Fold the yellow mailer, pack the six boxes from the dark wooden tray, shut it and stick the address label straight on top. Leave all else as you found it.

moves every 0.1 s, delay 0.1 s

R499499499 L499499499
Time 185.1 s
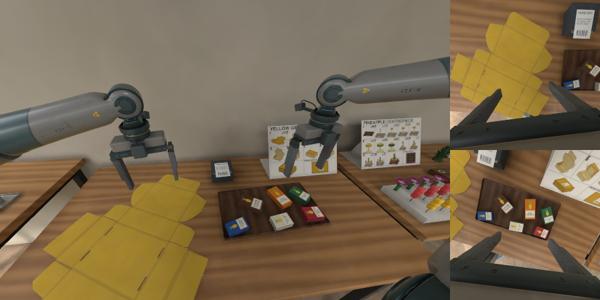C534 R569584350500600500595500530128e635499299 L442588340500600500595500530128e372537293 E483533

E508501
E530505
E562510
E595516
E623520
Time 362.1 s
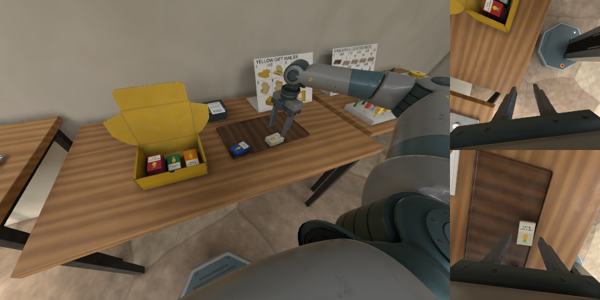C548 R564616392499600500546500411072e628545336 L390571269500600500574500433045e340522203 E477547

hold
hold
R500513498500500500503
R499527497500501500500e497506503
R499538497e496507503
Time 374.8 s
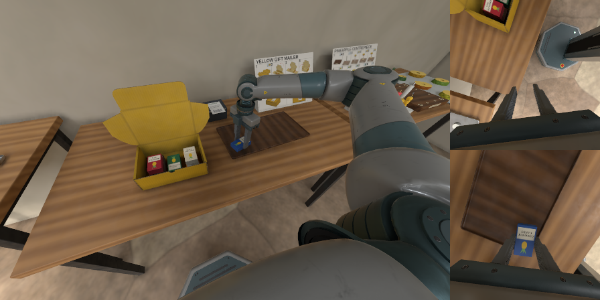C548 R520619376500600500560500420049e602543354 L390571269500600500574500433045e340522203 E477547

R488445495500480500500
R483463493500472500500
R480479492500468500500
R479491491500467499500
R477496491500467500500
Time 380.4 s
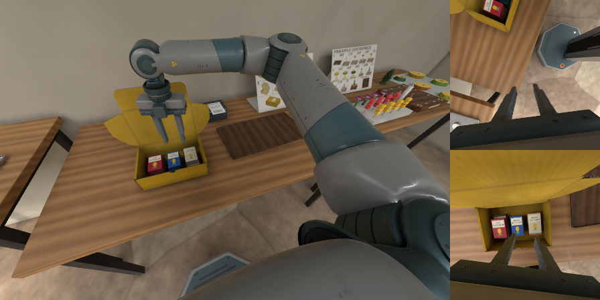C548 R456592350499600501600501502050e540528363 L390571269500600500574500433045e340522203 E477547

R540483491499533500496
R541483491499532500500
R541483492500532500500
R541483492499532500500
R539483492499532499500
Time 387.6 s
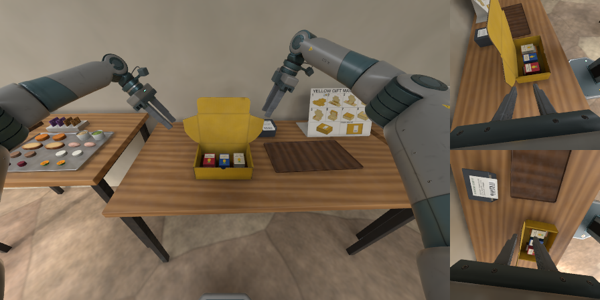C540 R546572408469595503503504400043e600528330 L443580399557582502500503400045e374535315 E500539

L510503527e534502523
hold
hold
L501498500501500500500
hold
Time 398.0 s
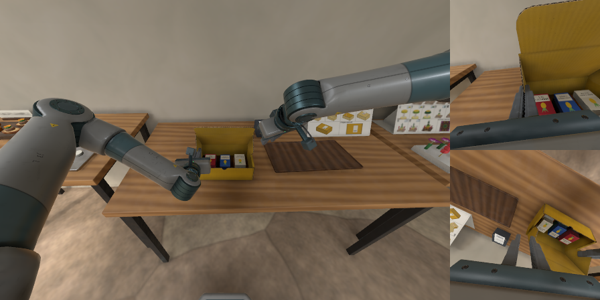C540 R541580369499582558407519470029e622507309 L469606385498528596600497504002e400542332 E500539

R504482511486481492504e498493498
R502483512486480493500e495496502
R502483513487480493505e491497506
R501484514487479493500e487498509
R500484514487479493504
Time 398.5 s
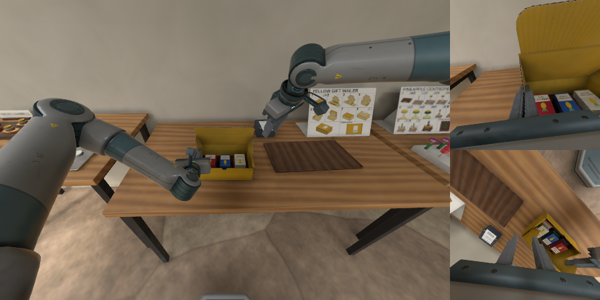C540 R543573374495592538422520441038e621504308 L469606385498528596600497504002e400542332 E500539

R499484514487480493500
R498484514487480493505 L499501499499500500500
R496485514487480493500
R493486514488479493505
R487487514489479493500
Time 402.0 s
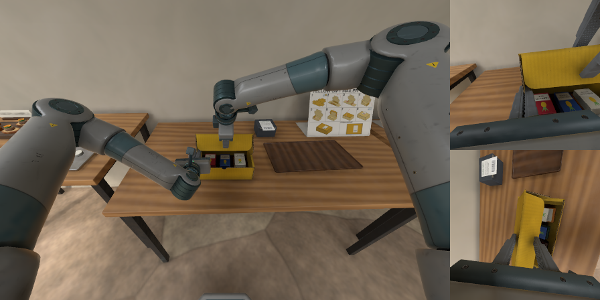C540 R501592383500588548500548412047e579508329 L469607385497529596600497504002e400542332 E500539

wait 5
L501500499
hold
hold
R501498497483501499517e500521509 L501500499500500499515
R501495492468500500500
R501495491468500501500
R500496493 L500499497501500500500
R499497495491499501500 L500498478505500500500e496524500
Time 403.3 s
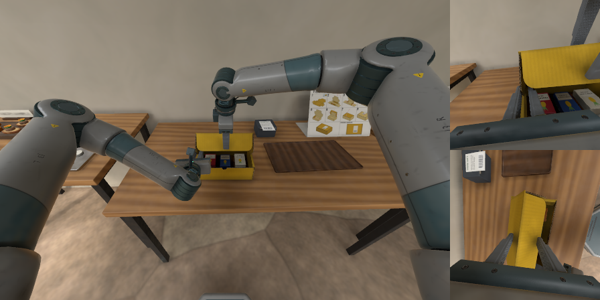C540 R502592382501597526499526403064e579514332 L469607385497529596600497504017e401542332 E500539

L498497458510500500500e494545499
L491496448510501501500e482554493
L482496450506502502497e469548485
L473495467498504503500e452526474
L471496485491507504497e439501466
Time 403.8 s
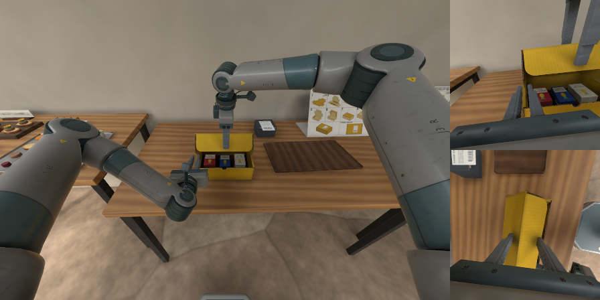C540 R501591381500598518500518402064e578515332 L467607372498521598600497502014e396556330 E500539

L479498503486511504500e440479464
Re498504502 L491500516485514504497e448466467
L501501523485516503500e461461472
L506502527485517503500
L507503528484518503500
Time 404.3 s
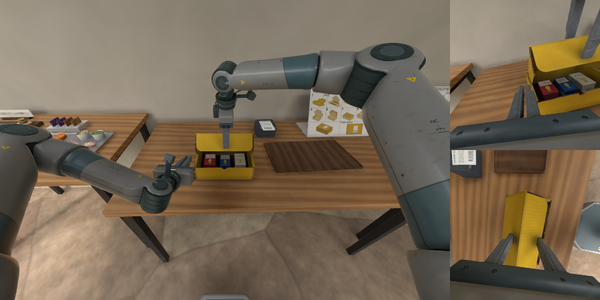C540 R501591381500598518500518402064e578515333 L461606372510537593599502488007e376550318 E500539

L508503528484518502497
L508507526486516502500
L509512523489513501500e499479497
L510518517493509501500
R501501499502500500496 L509521511
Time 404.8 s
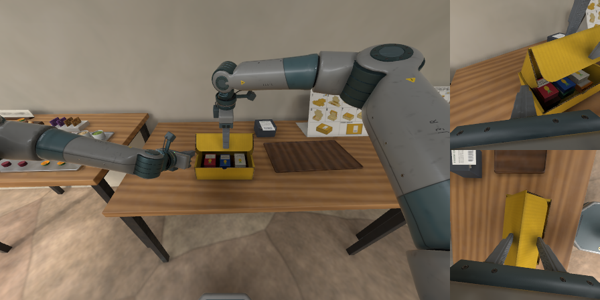C540 R501591381500598518500518402064e578516333 L463610384528554579594501466000e370538312 E500539

R501508495511501500500 L506518505498502500500
R502516490521501500500
R501523487529500500497
R501526487532499500494
R501526489531499500500
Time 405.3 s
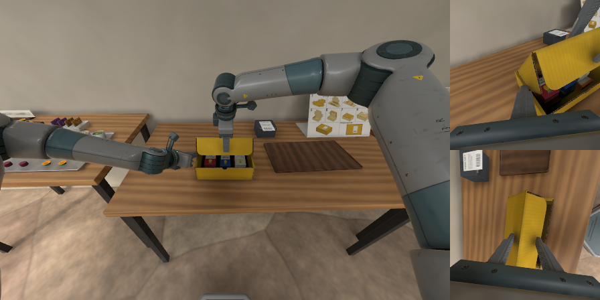C540 R502595380501593536499536407058e581514332 L465614387531556577593500462000e371539314 E500539

R501524490529499500500
R500520492523500501500
R500517493516500501497
R500513494508500501500e491509504
R500510495500500500495
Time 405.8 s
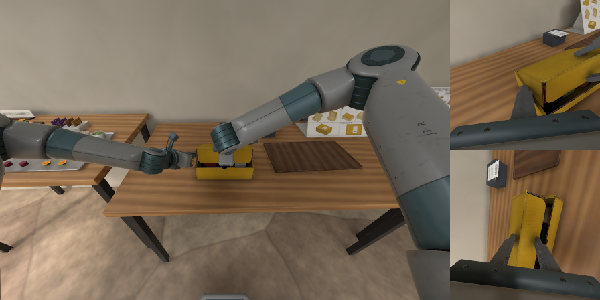C540 R502604376501574567500567426053e577517334 L465614387532556577593500462000e371539314 E500539

R500508495494500500500
R500505495490500500500
R500503497491500501500
hold
hold
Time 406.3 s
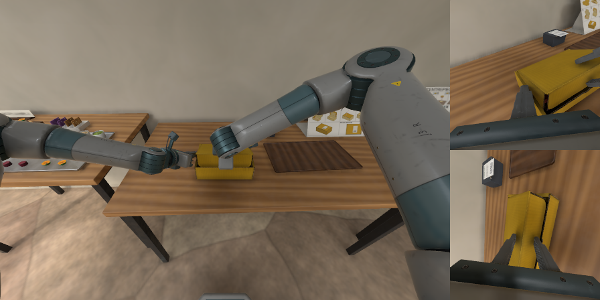C540 R501607374501577563500563423048e577517334 L465614387532556577593500462000e371539314 E500539

hold
hold
R501500500 L501500500500500500500
hold
hold
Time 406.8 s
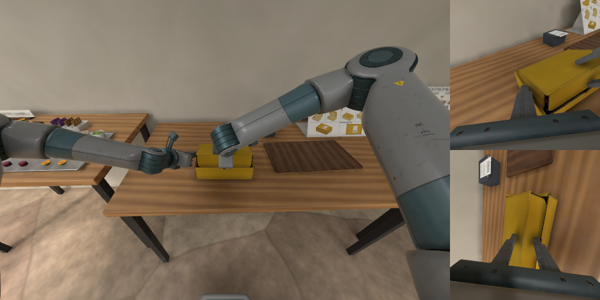C540 R501607374500579562499562421048e578517334 L465613387532556577593500462000e371539314 E500539

hold
hold
R501499503505500500504 L501506501499500501500
R501498506508500500500 L501510501498499502500
R501500504504500500497 L501511501
R501502502497500500500
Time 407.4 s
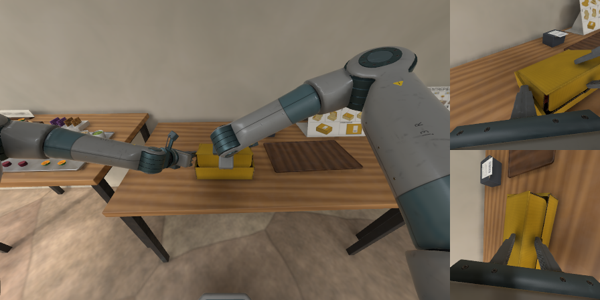C540 R501607374500577564499564423053e577517334 L465613387532556576592500462000e371539313 E500539

R501503501 L500510501
R501503501496500500500
R501503501498500500497
hold
hold
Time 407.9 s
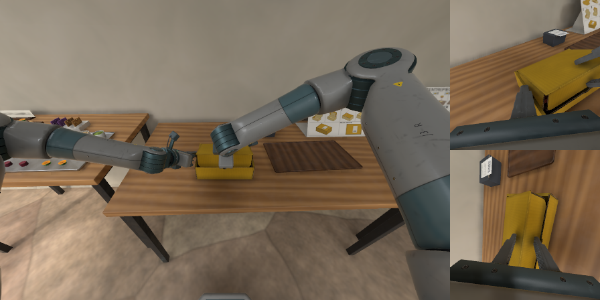C540 R501607375500578562500562422048e578517334 L465614388531556577593500462000e371539314 E500539

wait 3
R502506494499500500524
R502510486497500500500
R502514483492500500500
R501514485487500500500 L499508500
R500515487483500500500e504505501 L494501501
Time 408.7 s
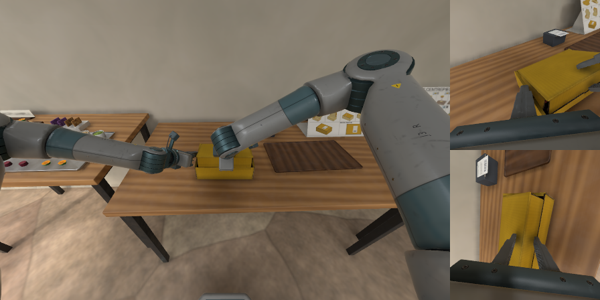C540 R502609372500580560500560420048e578519335 L466614387531556576593500462000e371539314 E500539

R500514490482500500500e504505501 L488492501
R500515491481500500500e504508502 L483483501
R500514492481500500500e505509502 L480477500
R500513493482500501500 L487478498
R500512495484500501500 L493486498
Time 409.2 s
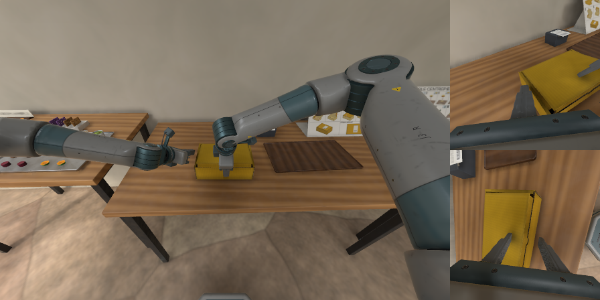C540 R502615367501592539500539408072e580521334 L461610387531557576593500462000e368535310 E500539

R500509497488500501500
hold
hold
R501501499
hold
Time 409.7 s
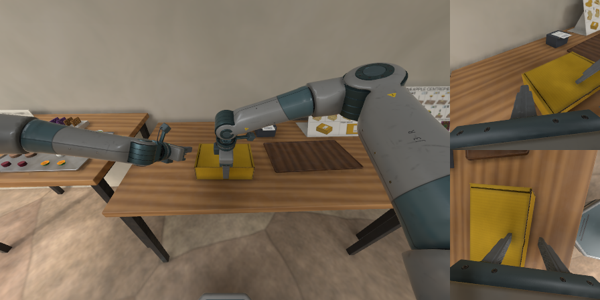C540 R501618366500597524499524403072e580524335 L459607387530558576593500463000e367532308 E500539

hold
R501479499 L501476499e501481496
R502457500501500500497 L500453498500501501500e500463489
R508439504503498501500 L497439492499506507500e497450480
R517436509506497502497 L493442485497512514500e496449475
R531449519510494504500 L489456480495517520500e495457474
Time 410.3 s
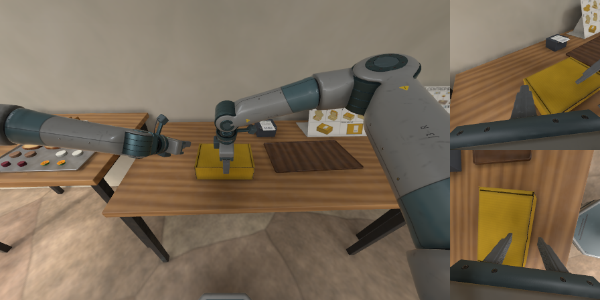C540 R503606367499597526500526403066e584515331 L458594386531559575591503460000e366520302 E500539

R543463529514491506497 L488471478494520524500e496466478
R552476536518489507500 L487484476494522526500e496477483
R557483539520489508496 L487491475494524527500e497486488
R558487539520488508500 L486495474494524527500e497494492
R558488539520488509496 L485497474494524527500e499494495
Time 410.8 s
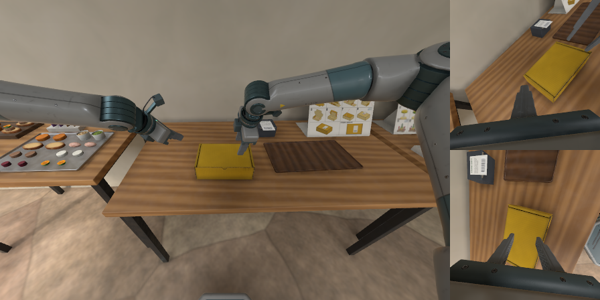C540 R518594378488590542508543410059e604514324 L453585378528572563575525438000e364511296 E500539

R558489540520488508500 L485499474494524526500
R558489540521489508496 L485499474494525526500
R558489540521489508500 L485499474495525526500
R558489539521489509496e551532460 L485499474496526525507
R558489539521488509500 L485499475497527524500
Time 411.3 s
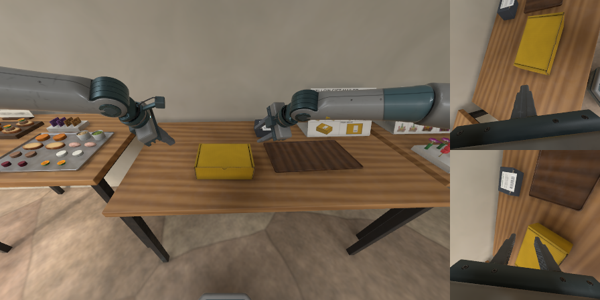C540 R542589396469571563515569429047e636528306 L446584368517586548533541415000e364505293 E500539

R557489538520489508496 L485499476497527523504
R550490534518490507500 L486498479498525520500e501496498
R543491529516492506500 L488499481498522516500e499498497
R537492525514493506497 L489499484498519513503
R533492522512494505500 L490499485499517511500
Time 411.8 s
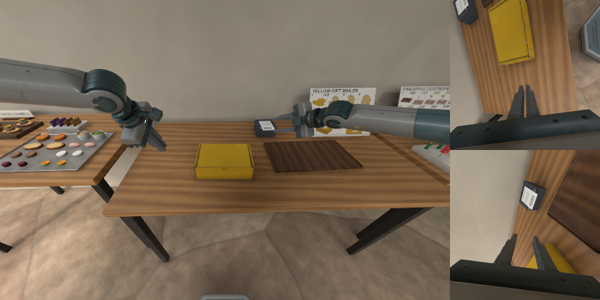C540 R560586409453552571516584449043e645535296 L441584360508591541494542409006e364503291 E500539

R529493520511495504500 L491498487499515510500
R527493519510496503500 L493498489499514509500
R525494517509496503500 L493499490499513508500
R524495516509495503500 L494499490500513507503
R518495511507496503500e503539498 L492499487500517509500
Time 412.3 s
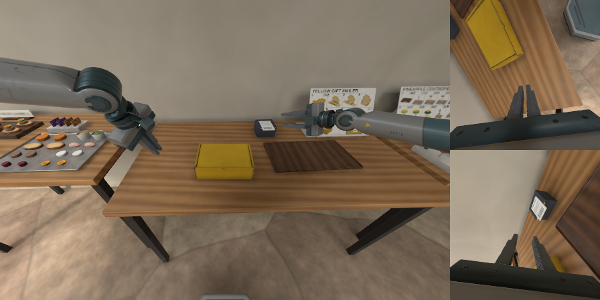C540 R573584418445538574514592463040e649547293 L438583355504592538467537413011e362502289 E500539

R511496506 L489498483500523512504
R504496502503499501500 L487497480499528514500
L486497478499531514504e489502486
R500498499 L485498478499532514500e485510486
L486498478499533513503e482517486
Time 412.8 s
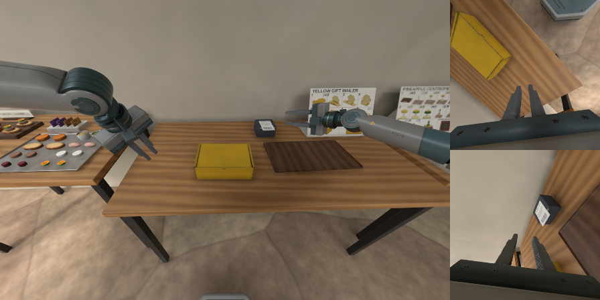C540 R577583420442533574513594468040e649552292 L434583349501593537438530427019e360503285 E500539

L486498478499533513500
L486497478499533513504
L486497478499533513500
L486497478499534513504
L486497478499534513500
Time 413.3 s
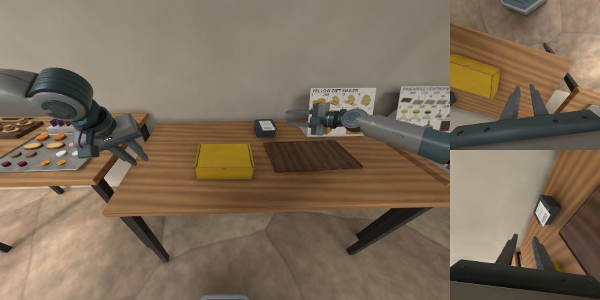C540 R577583420442533574513594468040e650552292 L429582341501593536409515462026e353509278 E500539

R499499499 L486498478499533513500e488508483
L489498482499526510500
hold
L497499495
hold
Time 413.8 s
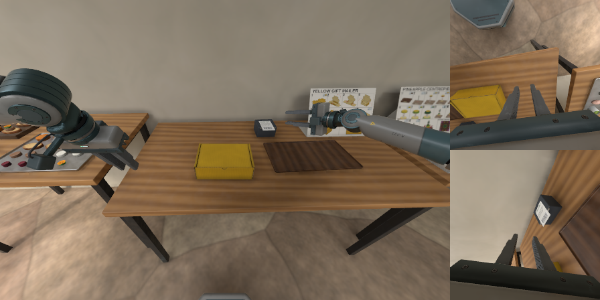C540 R577583421442533574513594469040e650552292 L424582334501594534400501501030e348512272 E500539

L499500499500501501500
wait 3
L500499499
hold
R499498500
hold
hold
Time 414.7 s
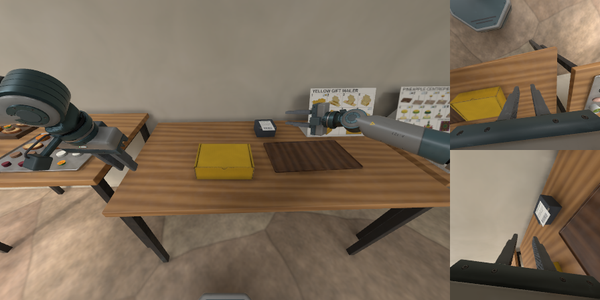C540 R577583421442533574513594468040e650552292 L424582333500594534400499503030e348512272 E500539

hold
R500499499
E489492
E466477
E443462
E437457
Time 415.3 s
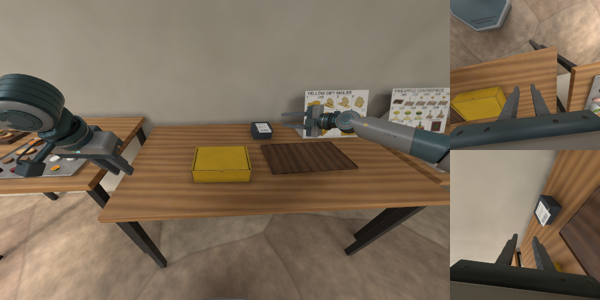C538 R568584424438533571515594469040e646553299 L419582329499594534400499499030e346513264 E497537

E453468
hold
hold
hold
hold
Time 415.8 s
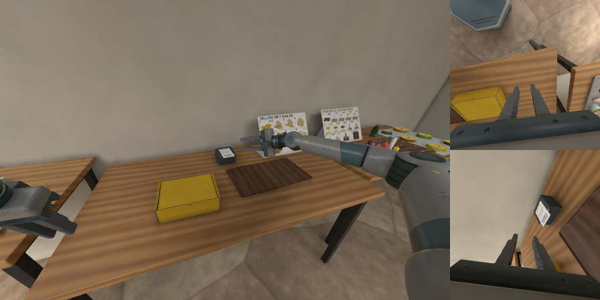C529 R522587432424533556521594473040e627557328 L399586307491594533403499476030e342516227 E484529

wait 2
R498511509
R496524519500500500497
R493536527
R493541531
R493541532
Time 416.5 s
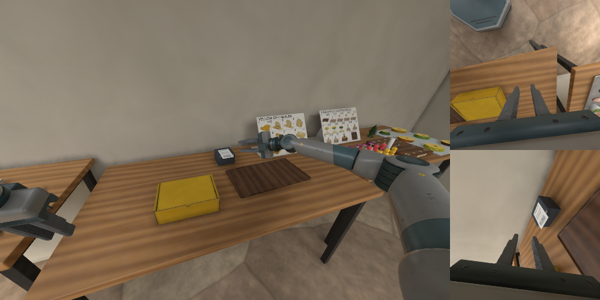C529 R521593437423533555522594473037e622562332 L398586306491594533403499476030e342516226 E484529

R494539530
R495528521
hold
hold
hold
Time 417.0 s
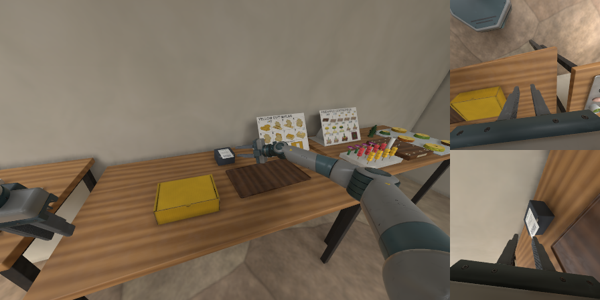C529 R518607447423533555521594473037e612575336 L398586306491594533403499476030e342516226 E484529

hold
hold
R495513503504500505495e490526499
R490526506508500510500e479555496
R486537509510500514495e465578493
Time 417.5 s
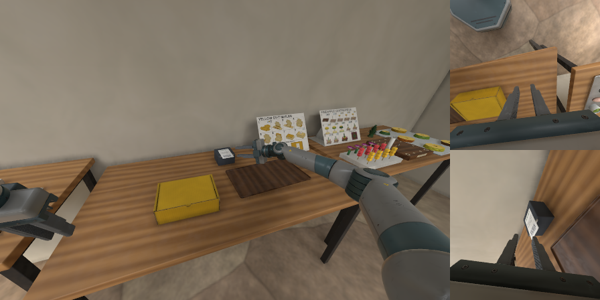C529 R518607448423532556521594474035e611576337 L398586306491594533403499476030e342516226 E484529

R485537513510501514495e453582491
R484529514507501511495e450564495
R482519514504501506495e452542501
R480510515502501503495e456520507
R478506515e460507511
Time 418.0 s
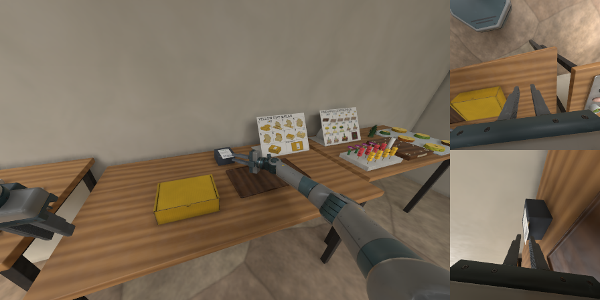C529 R511620453419514557506599485022e596602335 L398586306491594533403499476030e342516226 E484529

R483503511
hold
hold
hold
R500498499
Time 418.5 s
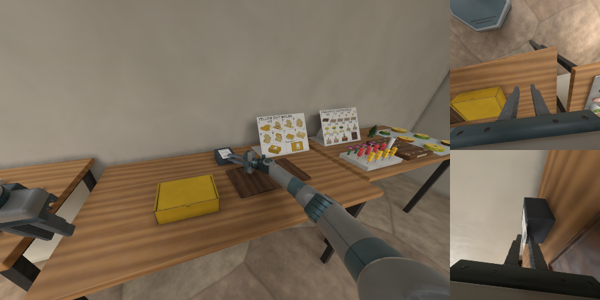C529 R505622457420513558505599485020e587604338 L398586306491594533403499476030e342516226 E484529

R500498499500500500495
hold
hold
R500499499500500500495
hold
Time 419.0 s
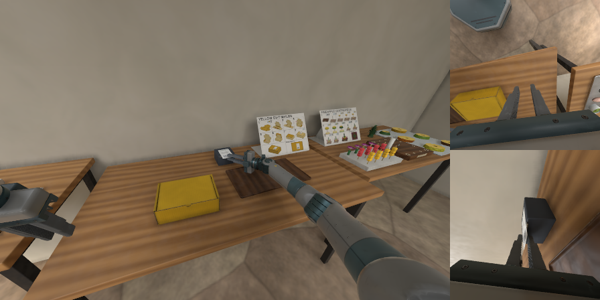C529 R505622457420513558505599485010e586604338 L398586306491594533403499476030e342516226 E484529

R500499499500500500497
hold
R501498499500500500497
hold
hold
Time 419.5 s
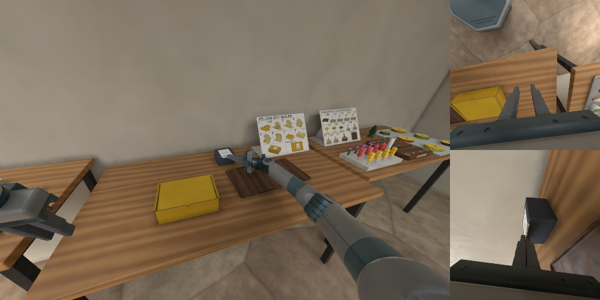C529 R505621458419512558505599486000e586604338 L398586306491594533403499476030e342516226 E484529

hold
hold
hold
hold
R501492498
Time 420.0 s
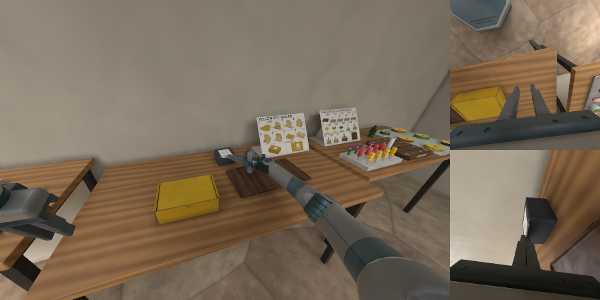C529 R505621458419512558505599486000e586604338 L398586306491594533403499476030e342516226 E484529

R502481497
R502468495
R503460492
R504455487
R506453481500500500500
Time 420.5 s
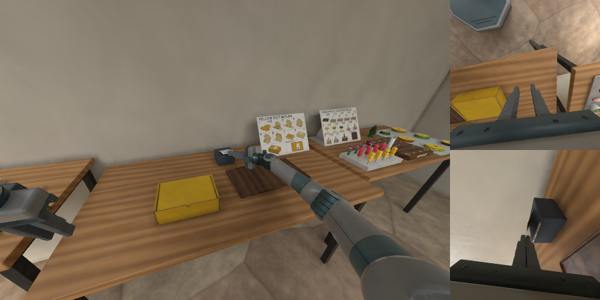C529 R506612456420513558505599485000e591600338 L398586306491594533403499476030e342516226 E484529

R511458466500501500500
R515466451500502500500
R518477437500503500500
R519485429
R518491425501502501500
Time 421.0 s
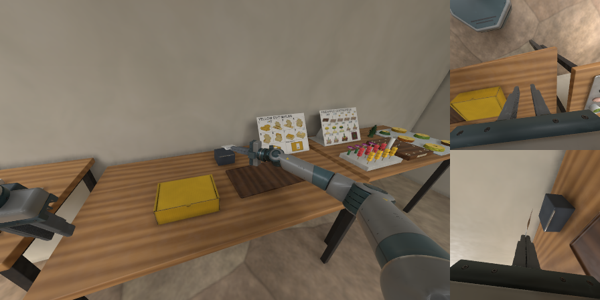C529 R511598441422513561505599485000e612588333 L398586306491594533403499476030e342516226 E484529

R518493424500503501500e552445471
R519494423500503501500e546445470
R520496428499503500500e538456470
R516498447e527473476
R509499470499501500500e513489487
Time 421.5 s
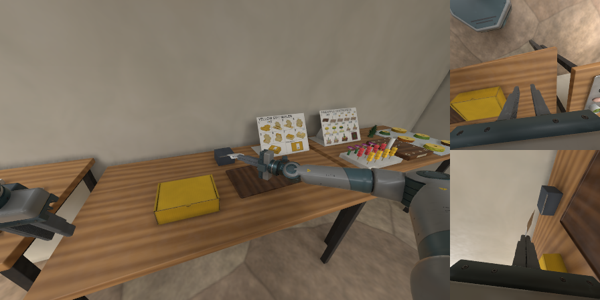C529 R519596410425512565503599485000e636564319 L398586306491594533403499476030e342516227 E484529

hold
hold
R500499498
hold
R497498496 L502499501
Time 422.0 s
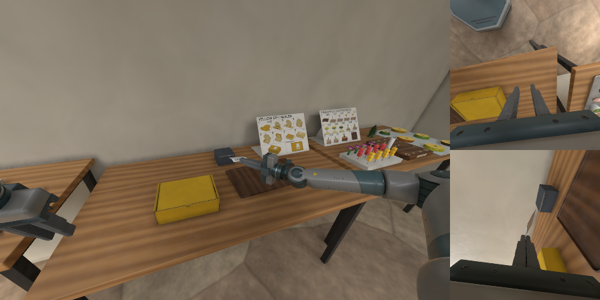C529 R520596407425513565503599484000e637563317 L398586306491594533403499476030e342516226 E484529

R481499487 L511500518
R462500476501499500500 L522501539
R447500468 L531502555500499500500
R442502465500499499500 L535503562e533475571
R440501462500499499500 L537503563e537479570
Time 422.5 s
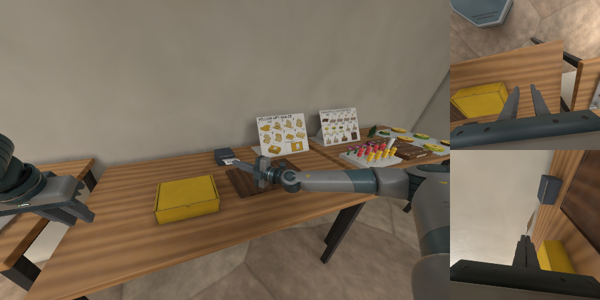C529 R508596400424512564503599485000e634562322 L405587318491594532403499475030e346511238 E484529

R439500460500498499500 L537502563501499499500e539484567
R439500460 L537502564e541489565
R438501460 L537502565501499499500
R438501461500498500500 L537503565501499500500
R439503462 L537503565
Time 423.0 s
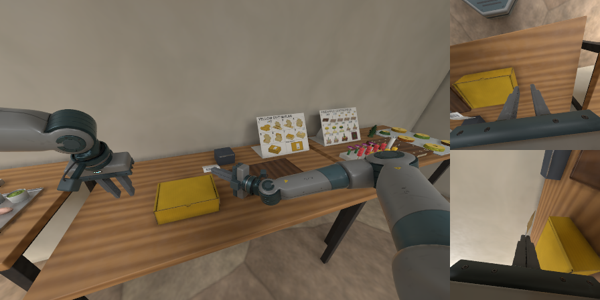C529 R481596384423513563504599485000e613559338 L420588346490594531403499474030e365504270 E484529

R445512465 L537502565502499500500
R453520469500499500500 L537502564e548507553
R469519478 L537502564e550509550
L537502564501499500500e552512549
R494504495 L537501565e553517547
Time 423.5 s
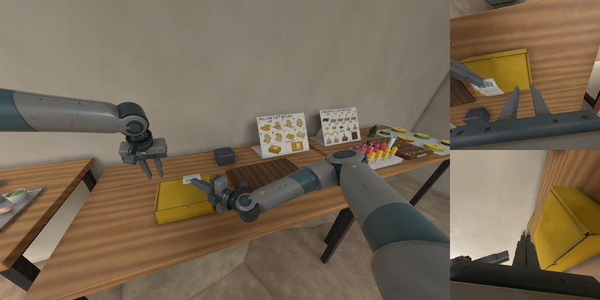C529 R465602373422513562504599485000e597565346 L433589369490594532404499473030e380505286 E484529

L535501561501499500500e552520543
L525501545e540516531
L514500525
hold
hold
